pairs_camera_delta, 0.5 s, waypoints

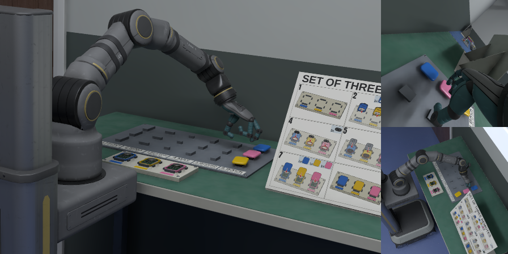R 141 39 1751, -6 97 24, 88 17 -44, 31, tips 13 9 91, 13 69 91, 5 37 62. Base. Camera 503, 6 -97 -25

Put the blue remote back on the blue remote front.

position x=+61 y=+10 z=+27 rotation rx=+0.5 ry=-0.1 rz=-0.3 grip=-1 thumb thumb_x=+0 thumb_y=+0 thumb_z=+0 index index_x=+0 index_y=+0 index_z=+0 middle middle_x=+0 middle_y=+0 middle_z=-1
